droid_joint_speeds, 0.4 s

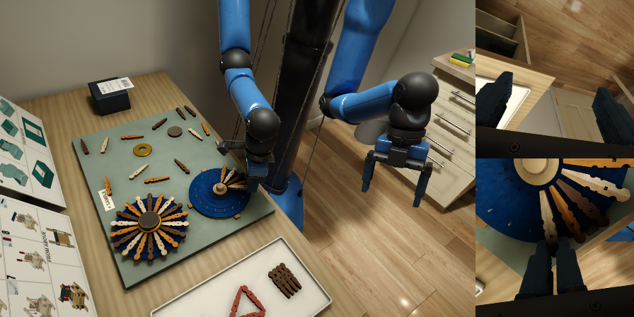R joints -49 24 78 0 -102 -81, 409 158 55, 0 0 -100, -77 -64 0, 11. L joints 45 -4 140 0 -112 -45, 325 461 201, 29 29 -91, -4 96 29, 94. Torso joints 723. Base. Camera 873 402 693, -59 -38 -72, -61 79 8

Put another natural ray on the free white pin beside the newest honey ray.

[0.00, -0.01, -0.07, 0.00, 0.07, -0.01, 1.00, 0.00, 0.00, 0.00, 0.00, 0.00, 0.00, 0.00, 0.000, 0.000, 0.000, 0.000]
